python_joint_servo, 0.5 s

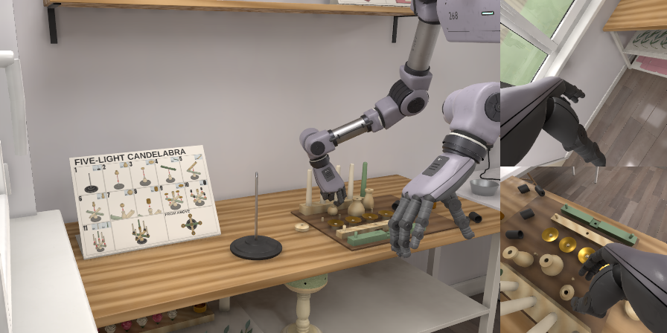R joints -11 26 75 26 -89 -111, 182 -518 95, -17 -58 -80, -42 78 -47, 40, tips 15 19 124, 23 75 125, 5 75 125, -11 40 66, -27 38 59. L joints -22 10 132 0 -82 0, 318 326 304, -15 17 -97, -99 4 16, 96, tips 15 12 123, 26 -105 124, 5 -106 125, -16 -106 122, -40 -102 103. Torso joints 790. Base. Camera 735 995 618, -17 -95 -26, -98 17 0
right.servo_j([-0.186, 0.451, 1.305, 0.447, -1.550, -1.943])
right.gripper.move(0.040)
right.move_thumb(0.015, 0.019, 0.124)
right.move_index(0.023, 0.075, 0.125)
right.move_middle(0.005, 0.075, 0.125)
right.move_ring(-0.011, 0.040, 0.066)
right.move_little(-0.027, 0.038, 0.059)
left.servo_j([-0.385, 0.176, 2.307, 0.003, -1.430, 0.002])
left.gripper.move(0.096)
left.move_thumb(0.015, 0.012, 0.123)
left.move_index(0.026, -0.105, 0.124)
left.move_middle(0.005, -0.106, 0.125)
left.move_ring(-0.016, -0.106, 0.122)
left.move_little(-0.040, -0.102, 0.103)
torso.move(0.790)
base.move(0.000, 0.000, 0.000)

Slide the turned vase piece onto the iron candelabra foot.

right.servo_j([-0.209, 0.456, 1.301, 0.441, -1.608, -2.110])
right.gripper.move(0.048)
right.move_thumb(0.015, 0.014, 0.124)
right.move_index(0.023, 0.080, 0.125)
right.move_middle(0.005, 0.080, 0.125)
right.move_ring(-0.012, 0.040, 0.066)
right.move_little(-0.027, 0.038, 0.060)
